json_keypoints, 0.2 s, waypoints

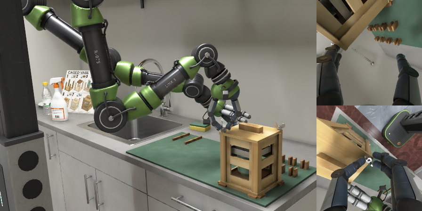R 408 -448 223, -4 4 -100, -69 72 6, 16, tips 0 -17 145, 12 16 147, -12 16 147. L 584 -401 173, 29 -81 -50, 61 56 -56, 126, tips 0 75 145, 12 -74 147, -12 -74 147. Base. Camera -474 -1132 559, 64 73 -23, 74 -67 -5
{"right": {"points": [412.6, -453.0, 342.6, 419.9, -460.6, 221.7, 395.2, -434.6, 223.9], "thumb": [0.0, -17.1, 145.5], "index": [11.5, 15.9, 146.8], "middle": [-11.5, 15.9, 146.6]}, "left": {"points": [549.3, -303.0, 233.5, 628.8, -359.8, 132.5, 539.4, -441.8, 214.0], "thumb": [0.0, 75.2, 145.4], "index": [11.5, -74.1, 146.7], "middle": [-11.5, -74.0, 146.6]}, "base": [0.0, 0.0, 0.000]}

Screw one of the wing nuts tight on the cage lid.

{"right": {"points": [413.6, -452.9, 334.7, 417.3, -457.0, 214.1, 399.5, -438.0, 215.8], "thumb": [0.0, -12.7, 145.5], "index": [11.5, 11.0, 146.8], "middle": [-11.5, 11.4, 146.6]}, "left": {"points": [549.3, -303.2, 233.0, 629.2, -359.5, 132.0, 539.5, -441.9, 212.8], "index": [11.5, -69.8, 148.6], "middle": [-11.5, -74.1, 146.5]}, "base": [0.0, -0.1, 0.000]}
